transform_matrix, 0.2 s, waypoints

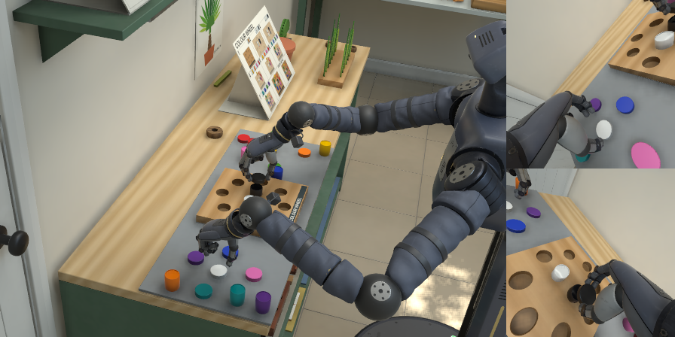R 609 2 89, 0 0 -100, 94 33 0, 35, tips 15 20 125, 24 69 125, 6 70 126, -10 42 56, -22 42 51. L 613 338 69, 1 0 -100, -93 35 -1, 49, tips 15 -15 125, 24 -79 125, 6 -78 125, -9 -40 66, -21 -39 60. Base. Camera 277 1461 1111, 19 -81 -55, -96 -27 7
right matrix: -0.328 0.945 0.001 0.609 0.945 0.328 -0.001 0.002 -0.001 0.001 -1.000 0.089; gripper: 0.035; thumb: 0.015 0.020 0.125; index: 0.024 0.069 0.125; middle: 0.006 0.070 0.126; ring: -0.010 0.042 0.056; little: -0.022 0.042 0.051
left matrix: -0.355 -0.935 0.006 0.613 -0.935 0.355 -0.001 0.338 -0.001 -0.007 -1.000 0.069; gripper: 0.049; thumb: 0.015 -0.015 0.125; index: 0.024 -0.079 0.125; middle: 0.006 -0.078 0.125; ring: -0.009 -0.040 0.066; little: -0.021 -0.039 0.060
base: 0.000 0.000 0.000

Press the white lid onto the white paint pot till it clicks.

right matrix: -0.327 0.945 0.004 0.609 0.945 0.327 0.001 0.001 0.000 0.004 -1.000 0.089; gripper: 0.021; thumb: 0.017 0.036 0.121; index: 0.023 0.062 0.123; middle: 0.006 0.062 0.123; ring: -0.010 0.042 0.057; little: -0.021 0.041 0.052
left matrix: -0.354 -0.935 0.006 0.613 -0.935 0.354 0.000 0.338 -0.002 -0.005 -1.000 0.069; thumb: 0.015 -0.014 0.125; index: 0.024 -0.078 0.126; middle: 0.006 -0.079 0.125; ring: -0.010 -0.040 0.066; little: -0.021 -0.039 0.059
